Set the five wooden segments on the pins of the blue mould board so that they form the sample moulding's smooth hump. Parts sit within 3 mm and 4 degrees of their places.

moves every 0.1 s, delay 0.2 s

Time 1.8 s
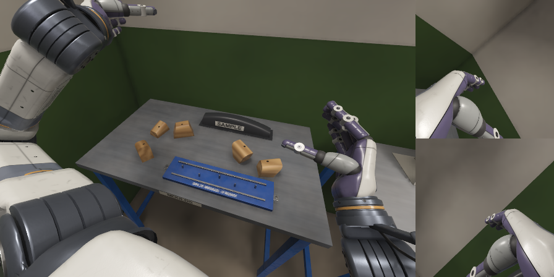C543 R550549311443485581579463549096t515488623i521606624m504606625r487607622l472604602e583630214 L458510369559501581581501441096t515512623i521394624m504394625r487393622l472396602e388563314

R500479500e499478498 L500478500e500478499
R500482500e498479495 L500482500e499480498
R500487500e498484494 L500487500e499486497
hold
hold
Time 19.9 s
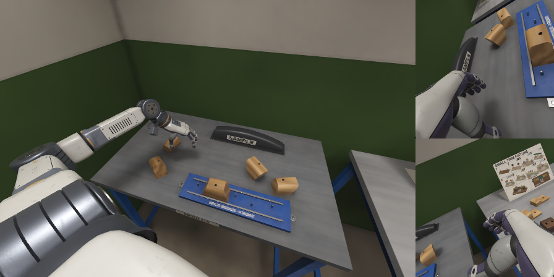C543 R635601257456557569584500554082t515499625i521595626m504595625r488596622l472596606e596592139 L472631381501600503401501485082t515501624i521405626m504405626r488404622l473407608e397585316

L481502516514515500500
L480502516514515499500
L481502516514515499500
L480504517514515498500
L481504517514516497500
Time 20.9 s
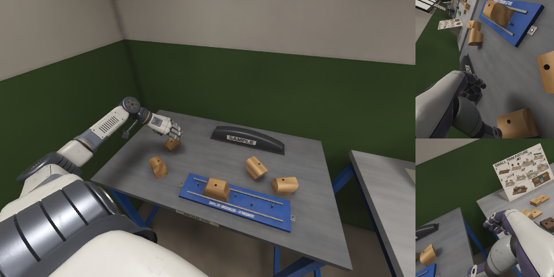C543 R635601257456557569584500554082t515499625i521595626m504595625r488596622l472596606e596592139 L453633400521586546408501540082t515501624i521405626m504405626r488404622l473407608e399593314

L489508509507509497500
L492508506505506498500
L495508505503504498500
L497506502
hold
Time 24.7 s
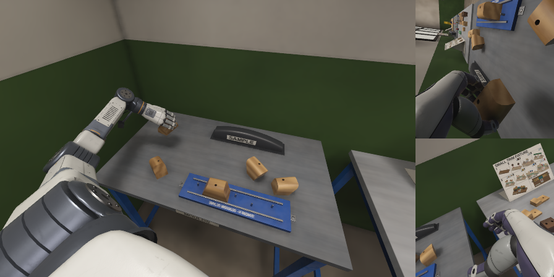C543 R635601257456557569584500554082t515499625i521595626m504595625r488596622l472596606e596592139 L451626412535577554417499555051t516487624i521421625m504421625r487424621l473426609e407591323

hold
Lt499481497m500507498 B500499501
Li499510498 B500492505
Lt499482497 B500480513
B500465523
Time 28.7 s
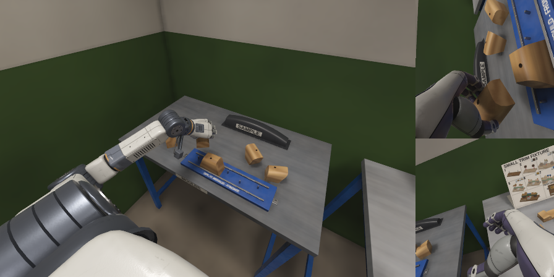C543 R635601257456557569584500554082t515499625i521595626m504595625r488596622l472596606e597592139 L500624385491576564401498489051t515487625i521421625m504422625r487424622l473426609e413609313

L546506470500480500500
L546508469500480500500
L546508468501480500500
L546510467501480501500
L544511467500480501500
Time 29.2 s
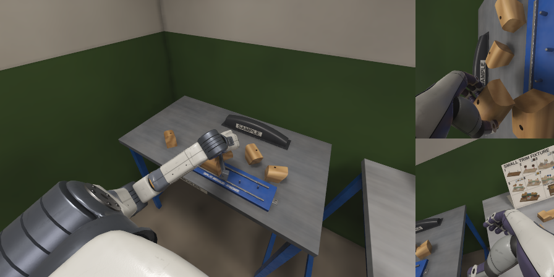C543 R635601257456557569584500554082t515499625i521595626m504595625r488596622l472596606e597592139 L519628371472576558409498459051t515487625i521421625m504422625r487424622l473426609e438624311

L544513466500480501500
L543514466500481501500
L541516466500482501500
L537517468501483500500
L530517474501486500500
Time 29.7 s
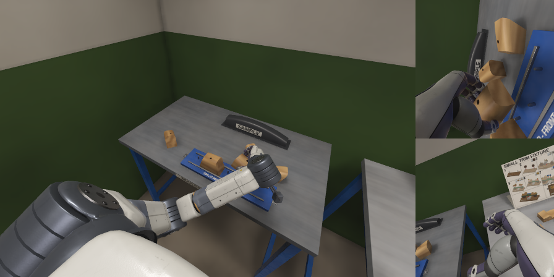C543 R634601257456557569584500554082t515499625i521595626m504595625r488596622l472596606e596592139 L542635352452576544430497429051t515487625i521421625m504422625r487424622l473426609e475631300

L522517480500490500500e525496489
L513516487499494500500e512496499
L507515493500497500500e504497504
L503511497500498500500e501499504
hold
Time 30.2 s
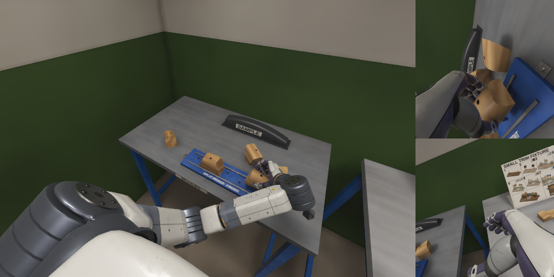C543 R634601257456557569584500554082t515499625i521595626m504595625r488596622l472596606e596592139 L552642343446576536442498418051t516487625i521421625m504422625r487424622l473426609e486630295

L500501500
hold
Lt499480497i500510499m499507499r501502500
hold
L499503500
L499505500
L499508500500500501500
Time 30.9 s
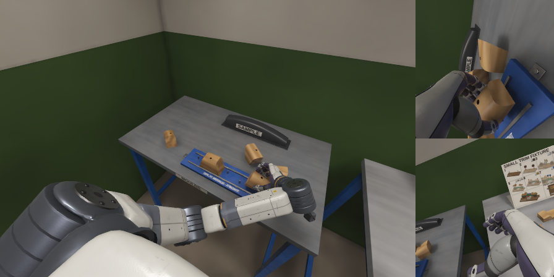C543 R635601257456557569584500554082t515499625i521595626m504595625r488596622l472596606e596592139 L552644343445576536443498418051t515487625i521421625m503421626r488423622l473426609e486629296

L500508500
L500508500t500481497
L501507500i500510499
L500507500
L500507500
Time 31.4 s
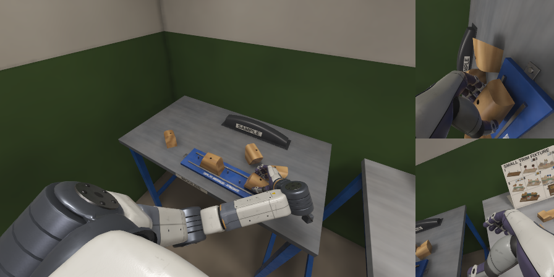C543 R634601257456557569584500554082t515499625i521595626m504595625r488596622l472596606e596592139 L552648343444575536443497418051t515487625i521421625m503421626r488423622l473426609e485630295

L500507500t500480497
L500506500
L500505499
L500504500
hold
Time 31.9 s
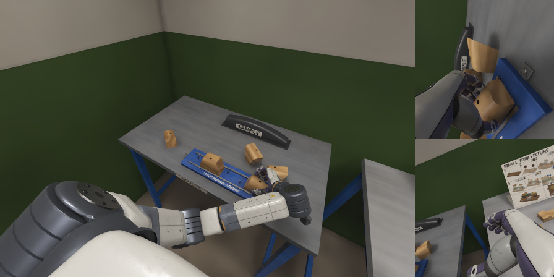C543 R635601257456557569584500554082t515499625i521595626m504595625r488596622l472596606e596592139 L552652343444575536443497418051t515487625i521421626m503421626r488423622l473426609e485630294

L500501500
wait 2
Lt500486498i500507499m501505499r500502500
Lt500496500i500502500m500502500r500501500
Lt500501500i500499500m500499500r500499500l500499500
Lt500503500i500497500m500496500r500496500l500496500
Lt500505500i500495500m500494500r500493500l500493500
Lt500506500i500492500m500492500r500490500l500486500
Lt500503500i500495500m500495500r500493500
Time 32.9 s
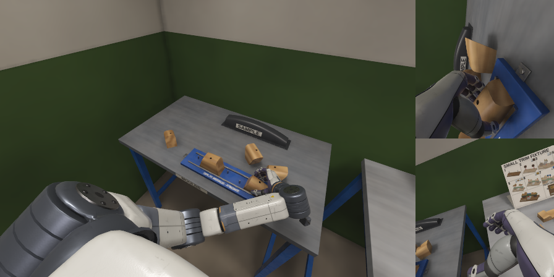C543 R634601257456557569584500554082t515499625i521595626m504595625r488596622l472596606e596592139 L552652343444575536443497418056t515490625i521419626m503419626r488421622l473423609e485630294

Li500498500
L500500500
hold
Lm501501499
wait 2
L500491501499500499500t500507500i500493500m500492500r500492500l499493497
L501483502498499497500t500508500i500492500m500491500
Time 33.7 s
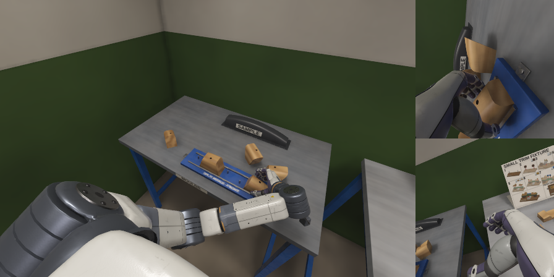C543 R635601257456557569584500554082t515499625i521595626m504595625r488596622l472596606e596592139 L552652343444575536443497418066t515494625i521413626m504414625r488413622l473411609e485630294

L503479504496498493500
L505482506493497489500
L506484509491496486500
L506486510490496484500r500499500
L506489510490496483500e499498505
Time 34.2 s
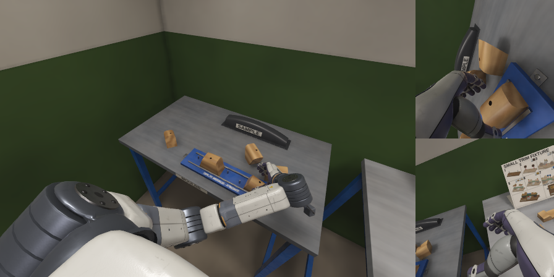C543 R635601257456557569584500554082t515499625i521595626m504595625r488596622l472596606e596592139 L554645344452583528445497416082t515502625i521405626m504405625r488405622l473407608e486630295

L506490510490496482500e494497512
L505491511491496482500e492496515
L505492511491496482500e489496517
L506493510491496482500e486496519
L505494510491496482500e483495521
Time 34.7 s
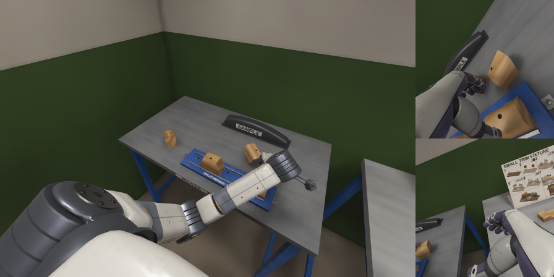C543 R635601257456557569584500554082t515499625i521595626m504595625r488596622l472596606e596592139 L558641348478597511451498413082t515502624i521405626m504405625r488404622l473407608e485629298

L505495510491496482500e481495520
L505495511491496482500e479495519
L505495510491496482500e478495518
L505495510492496481500e480498511
L505496509492496481500e485503500
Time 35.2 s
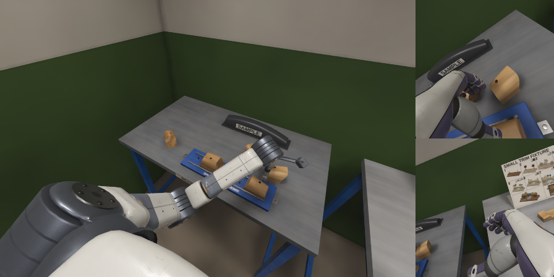C543 R635601257456557569584500554082t515499625i521595626m504595625r488596622l472596606e596592139 L562638353508600495456499410082t515502624i521405626m504405625r488404622l473407608e477626308

L505497509492496481500
L506497509493496482500
L506498509493496482500
L505498509493495481500e490506491
L505499509493495481500e484503497
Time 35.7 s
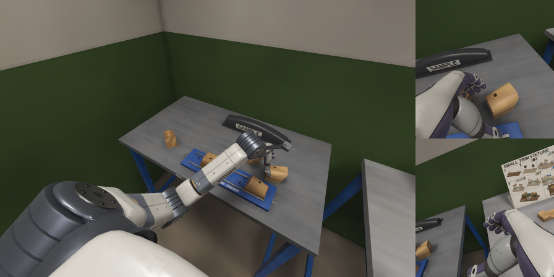C543 R635601257456557569584500554082t515499625i521595626m504595625r488596622l472596606e596592139 L566635357539591483462499407082t515502624i521405626m504405625r488404622l473407608e470627309

L505499509494496482500e486503498
L505499508495497483500e491505494
L504499506496497486500
L504500504497497489500
L503500503498498492500
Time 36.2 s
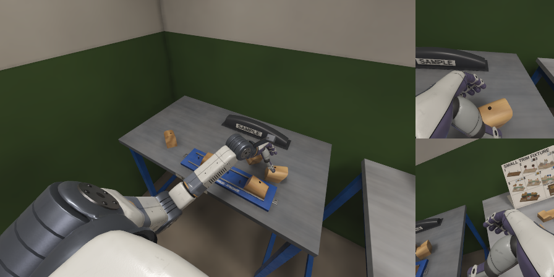C543 R635601257456557569584500554082t515499625i521595626m504595625r488596622l472596606e597592139 L569634361567571477469499405082t515502624i521405626m504405625r488404622l473407608e465630305

L501500503498499494500
L500500502499499497500
hold
hold
hold
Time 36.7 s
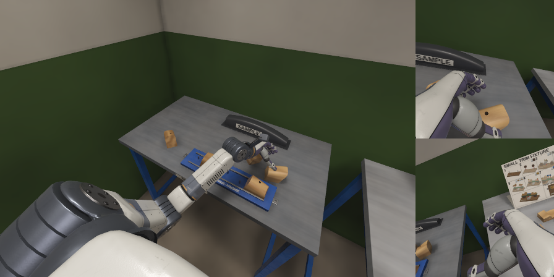C543 R635601257456557569584500554082t515499625i521595626m504595625r488596622l472596606e597592139 L570634362573564477471500404082t515502624i521405626m504405625r488404622l473407608e465631303

L506505497
L513511496e503498502
L518519494e503497505
L519524495e501496507
L517528494e501498505
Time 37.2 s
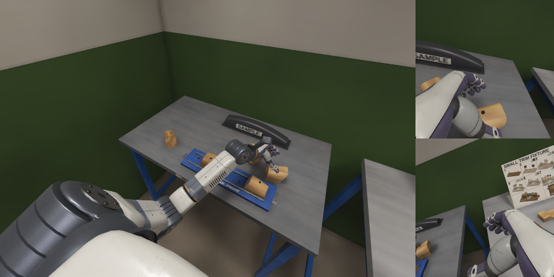C543 R634601257456557569584500554082t515499625i521595626m504595625r488596622l472596606e596592139 L574637361573564478471500404082t515502624i521405626m504405625r488404622l473407608e466631304

L512526496501500500500t500495500i500505500m500506500r500505500l500506501e502499502
L506523498t500488500i500511500m500512500r500511500l500513501
L503518499t500489500i500511500m500512500r500511500
L501514499t500489500i500511500m500512500r500511500
L500510499t500491500i500504500m500505500r500505500
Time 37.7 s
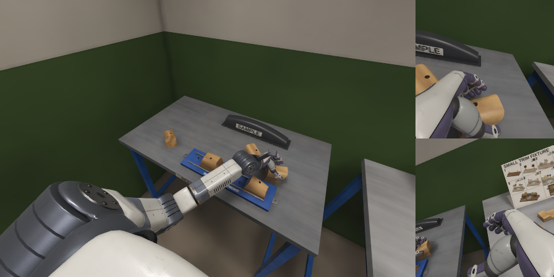C543 R635601257456557569584500554082t515499625i521595626m504595625r488596622l472596606e596592139 L580649359573564478471500404066t515494625i521413626m504413625r488412622l473418610e466630304

L500506500t500497500i500505500m500505500r500505500
Lt500495500m500502500r500506500l500502500
L500501500t501480497i500512499m500506499
Lt502464491i499518497m500509498r500505499l500503500
Lt502461489i499519496m500510498r500505499l500503500
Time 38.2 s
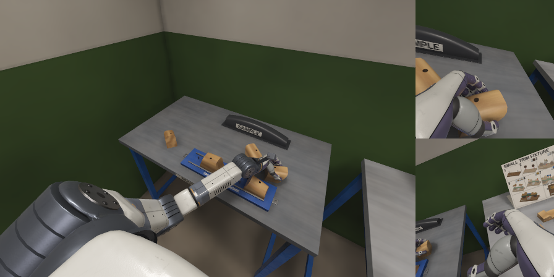C543 R635601257456557569584500554082t515499625i521595626m504595625r488596622l472596606e597592139 L580652359573564478471500404053t516488625i521421626m504420625r488421622l473421609e467630304

Lt502461489i499522495m500513497l500504500
Lt501466491i500520496
L500496500t500472494i500516497m500510498r500504499
L500488500t499478496i500513498m500508499r500503499
L497475501t498484498i500509499m500506499r500502500
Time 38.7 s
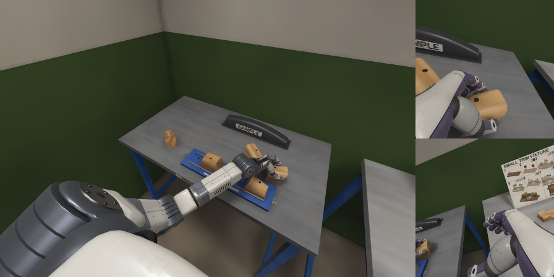C543 R635601257456557569584500554082t515499625i521595626m504595625r488596622l472596606e596592139 L580652359573564478471500404050t516487625i521421625m504422625r487422622l472423609e467630304

L492463503500501500500t497488498i500507499m501505499r500501500l501502500
L482456505500502500500t497490499i500505500m501504500l501501500
L472456507500503500500t498488498i500506499
L462460510500504500500t500480497i500508499m500505499
L457465511500505500500t501474495i500511498m500507498r501502500
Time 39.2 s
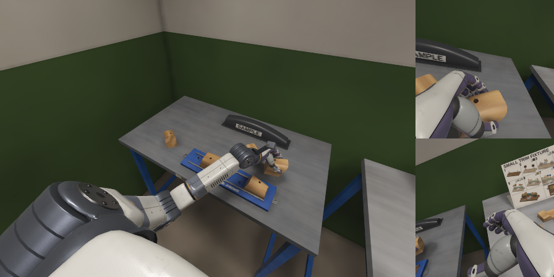C543 R634601257456557569584500554082t515499625i521595626m504595625r488596622l472596606e596592139 L573635361573565477469500405052t514489624i520422626m504422626r487422622l473423609e461628308

L453470512500505500500t501473495i500512498
L450475512500505500500
L448480513500505500500t500476496
L447483513500506500500i500511498
L446487514500506500500t500477497
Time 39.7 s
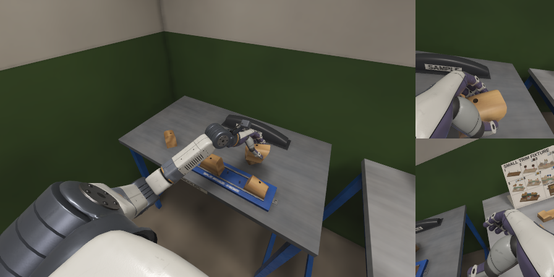C543 R634601257456557569584500554082t515499625i521595626m504595625r488596622l472596606e596592139 L553622366571565472462501407051t515488624i521422625m504422625r488422622l473423609e446623315

L445490514500506500500
L445494514500505500500t501478497i500510499l500502500
L444497514500505500500
L445502513500506500500t501476496
L445506513500506500500
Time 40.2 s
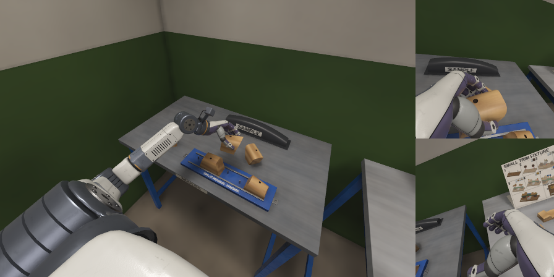C543 R635601257456557569584500554082t515499625i521595626m504595625r488596622l472596606e596592139 L523617373568565465453501412051t515488624i521422625m504422625r488422622l473423609e420612316

L447513513500505500500
L450520513500505500500
L457528511500505500500t500478497r500502499
L467535508
L480536505500502500500
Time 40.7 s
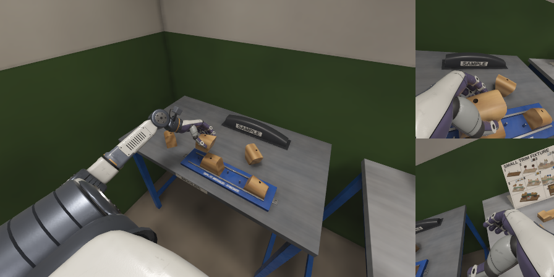C543 R635601257456557569584500554082t515499625i521595626m504595625r488596622l472596606e596592139 L500623379565565460446501416051t515488624i521422625m504422625r488422622l473423609e410608312

L491532502
L498525501
L500520500
L501512500
L501505499
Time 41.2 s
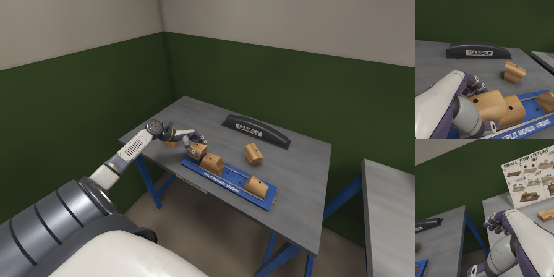C543 R635601257456557569584500554082t515499625i521595626m504595625r488596622l472596606e596592139 L492638381564564458444502417051t515488624i521422625m504422625r488422621l473423609e412612308

L500501500
hold
hold
L501502500500500502500
L502504500
L502505501501500502500
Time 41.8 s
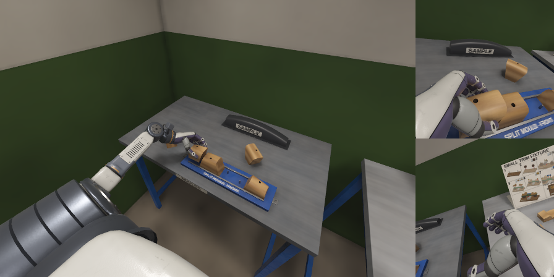C543 R635601257456557569584500554082t515499625i521595626m504595625r488596622l472596606e596592139 L492641381564564458444502417051t515488624i521422625m504422625r488422621l473423609e413613307

L501505501
L500506500
L500507499
L500507499
L500507500
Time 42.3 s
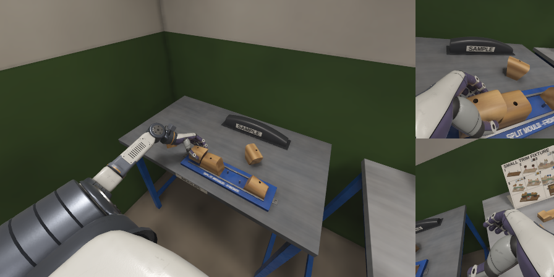C543 R635601257456557569584500554082t515499625i521595626m504595625r488596622l472596606e596592139 L493644381562566459444501417051t515488624i521422625m504422625r488422621l473423609e413614307

L500507500500501501500r499501500
L500507500
L500505500
L500503500
L500501500
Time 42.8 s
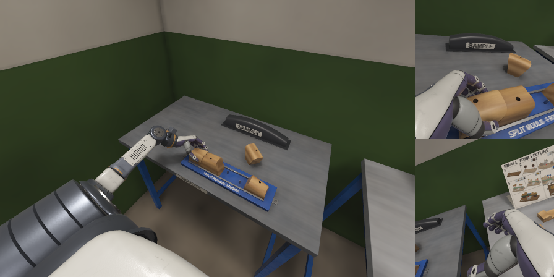C543 R635601257456557569584500554082t515499625i521595626m504595625r488596622l472596606e596592139 L493647381562567458443500418051t515488624i520422625m504422625r487422621l473423609e415615307

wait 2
L500501500t500489499i500505499m500504499r500501500l500501500
Lt500499500i500500501m500501500r500500501l499500500
Lt500502500i500498500m500498500r500498500l500498500
Lt500504500i500496500m500496500r500495500l500496500
Lt500506500i500492500m500491500r500492499l500489500
Li500493500m500493500r500493500l500489500
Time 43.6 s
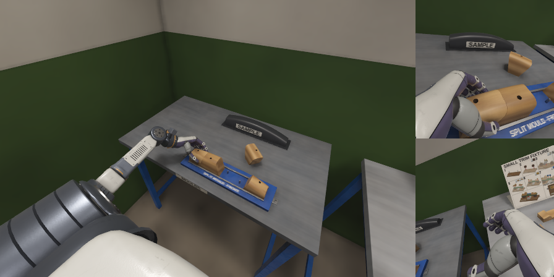C543 R635601257456557569584500554082t515499625i521595626m504595625r488596622l472596606e596592139 L493648381562567458443500418055t515490625i521420626m504420625r487420622l472422609e415615307

Lt500501500i500496500l500494500
hold
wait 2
L499490500500499500500t500508500i500492500m500492500r501492500l500493497
L498481501500497500500
L495476503500492500500l500494498
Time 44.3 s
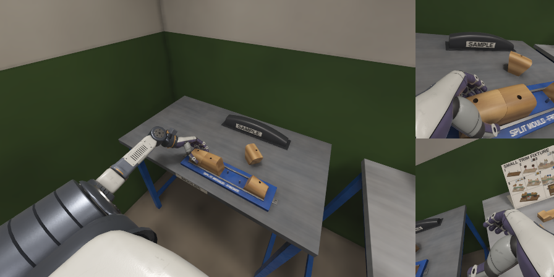C543 R635601257456557569584500554082t515499625i521595626m504595625r488596622l472596606e596592139 L493647381562567458444500417070t515496625i521411626m504411625r487411622l472409608e414615307

L491478504500487500500r500498500
L488481506500482500500m500499500
L487485507500480500500
L487490507500479500500
L488493507500479500500
